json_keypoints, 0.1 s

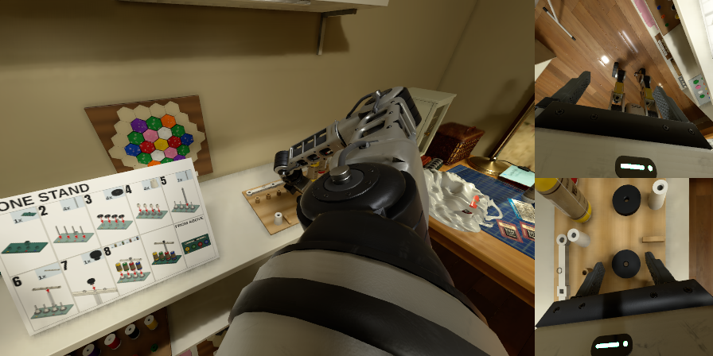R 188 -668 53, -24 -49 -84, -90 44 0, 72. L 339 148 309, 0 0 -100, 0 -100 0, 110. Base. Head -66 35. Camera 76 -80 537, 33 -74 -58, -91 -41 0
{"right": {"points": [217.0, -609.5, 153.4, 229.0, -688.7, 53.0, 146.9, -648.2, 53.0]}, "left": {"points": [339.4, 148.0, 429.0, 339.4, 83.0, 309.0, 339.4, 213.0, 309.0]}, "base": [0.0, 0.0, 0.000], "head": [-1.148, 0.619]}

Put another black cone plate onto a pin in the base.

{"right": {"points": [216.9, -609.4, 141.0, 228.8, -688.6, 40.6, 146.7, -648.1, 40.6]}, "base": [0.2, 0.1, 0.000], "head": [-1.146, 0.619]}
